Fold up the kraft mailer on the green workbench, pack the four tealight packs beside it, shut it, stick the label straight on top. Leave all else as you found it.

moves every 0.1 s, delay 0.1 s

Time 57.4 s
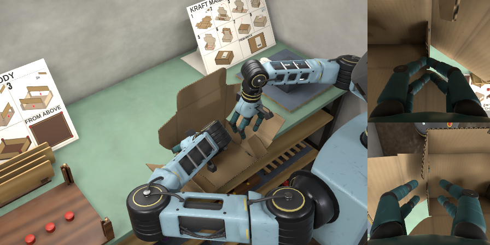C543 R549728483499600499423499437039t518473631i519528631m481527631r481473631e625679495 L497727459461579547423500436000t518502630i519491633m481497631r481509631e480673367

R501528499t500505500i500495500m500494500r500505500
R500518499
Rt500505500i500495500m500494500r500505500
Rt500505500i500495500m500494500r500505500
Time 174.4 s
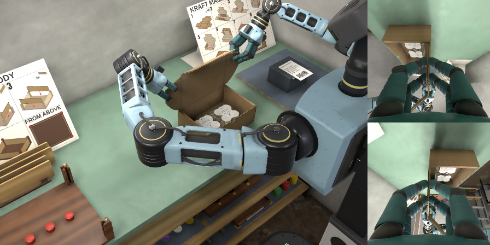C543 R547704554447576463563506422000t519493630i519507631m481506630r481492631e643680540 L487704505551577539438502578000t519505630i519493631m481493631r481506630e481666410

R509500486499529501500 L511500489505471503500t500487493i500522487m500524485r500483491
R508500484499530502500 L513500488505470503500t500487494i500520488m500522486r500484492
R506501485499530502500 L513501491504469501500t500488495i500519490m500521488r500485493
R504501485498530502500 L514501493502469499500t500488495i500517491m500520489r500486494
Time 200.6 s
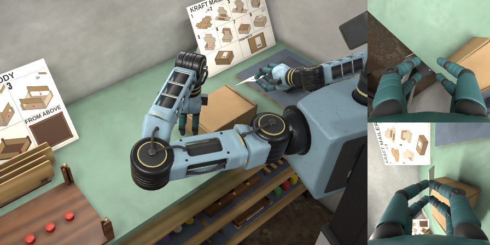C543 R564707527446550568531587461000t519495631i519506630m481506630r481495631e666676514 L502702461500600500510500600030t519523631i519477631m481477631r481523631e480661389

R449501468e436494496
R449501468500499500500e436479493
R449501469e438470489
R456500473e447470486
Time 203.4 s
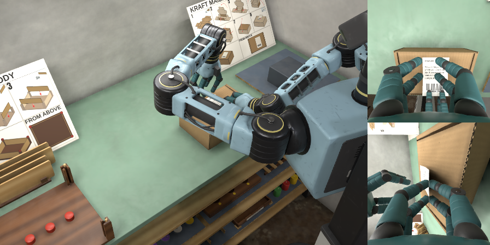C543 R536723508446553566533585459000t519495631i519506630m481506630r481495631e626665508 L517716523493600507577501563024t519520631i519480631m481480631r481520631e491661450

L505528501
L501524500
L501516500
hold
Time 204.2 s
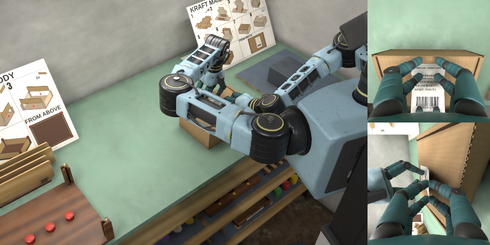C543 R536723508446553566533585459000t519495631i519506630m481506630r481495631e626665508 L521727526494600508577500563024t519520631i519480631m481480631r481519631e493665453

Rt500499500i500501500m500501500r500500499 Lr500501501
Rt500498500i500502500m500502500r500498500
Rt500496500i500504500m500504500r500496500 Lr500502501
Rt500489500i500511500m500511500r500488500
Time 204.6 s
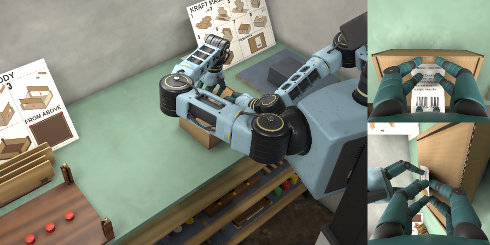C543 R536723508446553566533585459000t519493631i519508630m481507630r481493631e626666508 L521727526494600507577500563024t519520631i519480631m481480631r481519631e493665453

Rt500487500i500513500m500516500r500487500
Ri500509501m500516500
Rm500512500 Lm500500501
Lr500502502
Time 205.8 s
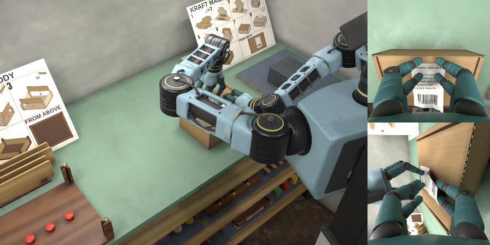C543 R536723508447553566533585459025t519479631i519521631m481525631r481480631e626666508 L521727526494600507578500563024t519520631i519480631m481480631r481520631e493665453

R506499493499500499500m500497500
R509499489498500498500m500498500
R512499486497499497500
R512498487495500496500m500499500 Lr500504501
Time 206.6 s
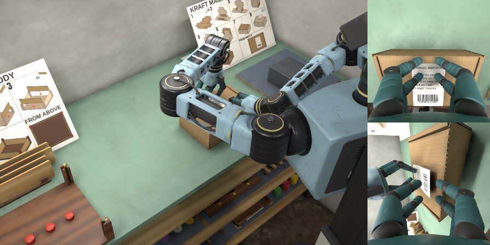C543 R542722501452564560540577450025t519479631i519521631m481521631r481480631e628664510 L521727526494600507578500563024t519520631i519480631m481481631r481520631e493665453

R513492484480500484500
R514492484480500484500e503494502
R514493483480500483500 Lm500500501
R512494486484500487500
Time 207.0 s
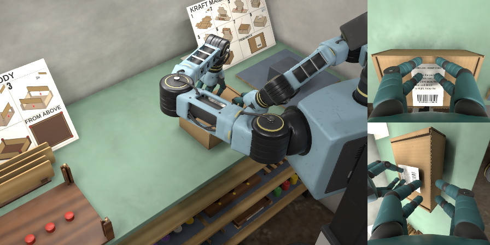C543 R547720495466584542553554435025t519479631i519521631m481521631r481480631e630662510 L521727526494600507578500563024t519520631i519480631m481480631r481519631e493665453

R507497491490500492500 Lr500505502
hold
hold
hold
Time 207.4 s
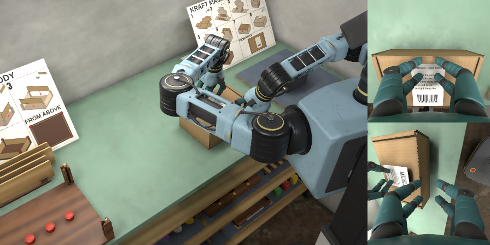C543 R550718490476592530558538428025t519479631i519521631m481521631r481480631e630662510 L521727526494600507578500563024t519520631i519480631m481480631r481519631e493665453

Lm500500502
hold
R501500502
R501501502 Lr500505502
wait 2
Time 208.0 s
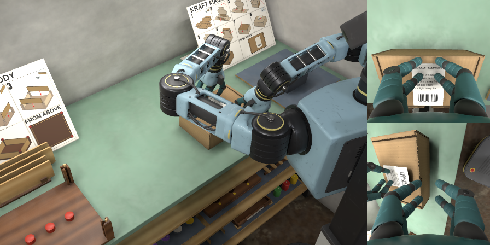C543 R550718491476593529558538428025t519479631i519521631m481521631r481480631e630662510 L521727526494600507578500563024t519520631i519480631m481480631r481520631e493665453

R500500501 Lm500499501
hold
hold
L504499495
L508492490r500506502
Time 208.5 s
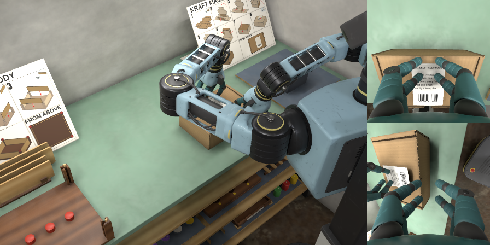C543 R550719491476593529558538428025t519479631i519521631m481521631r481480631e630662510 L521727526494600507578500563024t519520631i519480631m481480631r481520631e493665453

L514490483
L518493479r500501500
L514503483m500500499r500497499
L508512491r500496498
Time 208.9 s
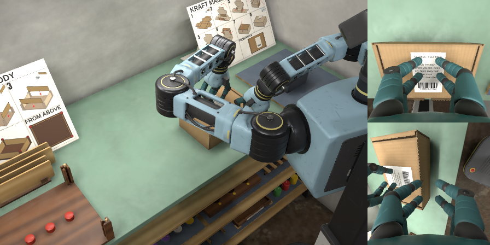C543 R550719491476593529558538428025t519479631i519521631m481521631r481480631e630662510 L526725521493599508578500563024t519520631i519480631m481479632r481524633e491664450

L502512498
L502506499r500498499
L505497494m500501500r500498500
L509490488
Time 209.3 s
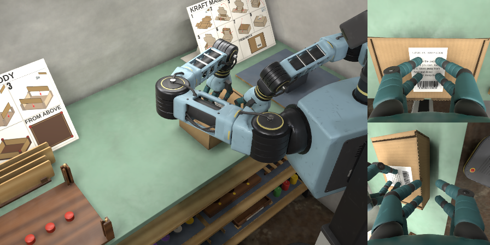C543 R550719491476593529558538428025t519479631i519521631m481521631r481480631e630662510 L527727519493599508577500563024t519520631i519480631m481479631r481521631e491665450

L515489482
L518494478
L515506483
L508514491
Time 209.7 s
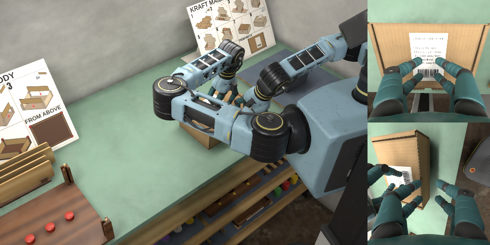C543 R550719491476593529558538428025t519479631i519521631m481521631r481480631e630662510 L531725513493599508577500563024t519520631i519480631m481480631r481520631e489664448

L503513497
L501507499
Lr500501500
hold
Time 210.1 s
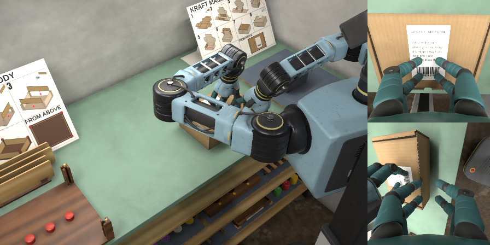C543 R550719491476593529558538428025t519479631i519521631m481521631r481480631e630662510 L533727512493599508577500563024t519520631i519480631m481480631r481519631e489665448

Lm500500501
Lm500499501
Lr500501501
L501502499e501497502
L499490501
Rt500494500i500507500m500506500r500493500 L496476501t500506500i500494500m500493501r500507501
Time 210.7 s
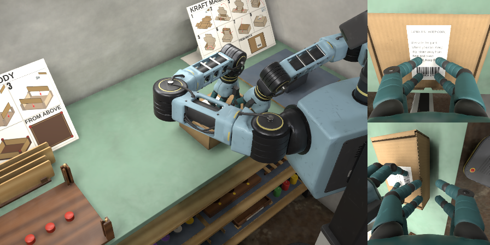C543 R550719491476593529558538428025t519479631i519521631m481521631r481480631e630662510 L532728512494600508577500563024t519520631i519480631m481480631r481520631e489665448

Rt500493500m500507500r500492500 L486465494500500500500t500513500i500487500m500485500r500514500
L475462482499500499500m500488500r500512500
Ri500503500 L464467469498500498500
L457472461497500497500
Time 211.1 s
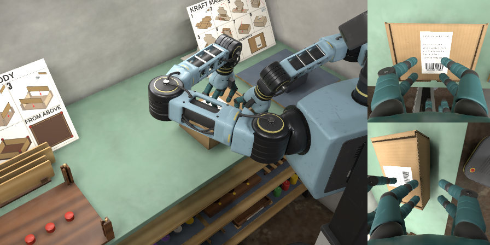C543 R550719491476593529558538428038t519473631i519527631m481527631r481473631e630662510 L526716509494600507577500563046t519532631i519469631m481468631r481532631e487661444

L453476457496500497500r500501500
L452478457495500497500
L453478456495500498500
L456479459495500498500
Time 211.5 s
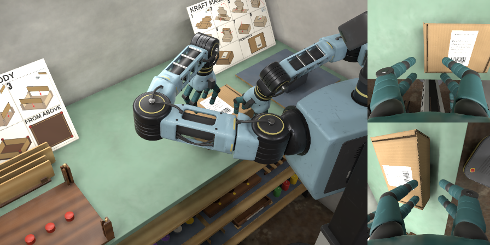C543 R549719491476593529558538428039t519472631i519528631m481528631r481472631e630662511 L510708494498600504578499563049t519533631i519467631m481467631r481533631e479659425

L470485470
L485492485
hold
hold
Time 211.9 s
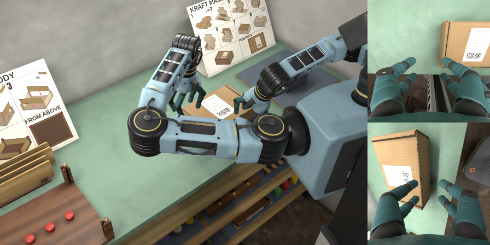C543 R549719491476593529558538428039t519472631i519528631m481528631r481472631e630662511 L500703485500600501577499563050t519533631i519467631m481467631r481533631e477659412

hold
hold
hold
R502499498
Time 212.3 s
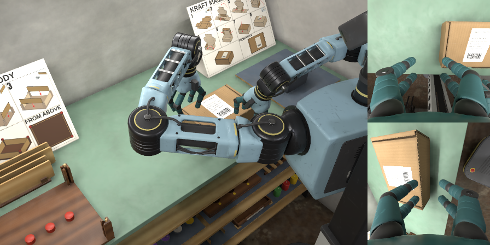C543 R550719491476593529558538428039t519472631i519528631m481528631r481472631e630662511 L499703485500600500577500563050t519533631i519467631m481467631r481533631e477659413

R502499497
hold
hold
R501499499
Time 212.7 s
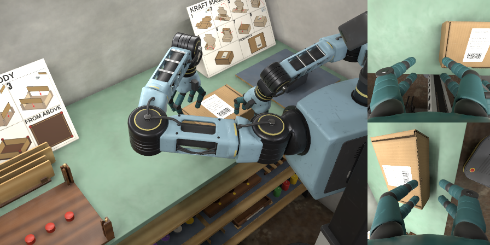C543 R550719491476593529558538428039t519472631i519528631m481528631r481472631e630662510 L499703485500600500577500563050t519533631i519467631m481467631r481533631e477659413

hold
hold
hold
hold
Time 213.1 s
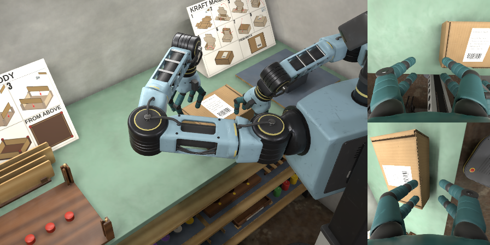C543 R550718491476593529558538428039t519472631i519528631m481528631r481472631e630662510 L499703485500600500577500563050t519533631i519467631m481467631r481533631e477659413

hold
hold
hold
hold
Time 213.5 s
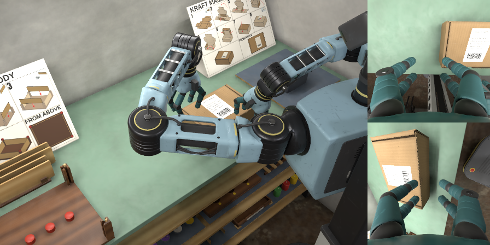C543 R550718491476593529558538428039t519472631i519528631m481528631r481472631e630662510 L499703485500600500577500563050t519533631i519467631m481467631r481533631e477659413

done
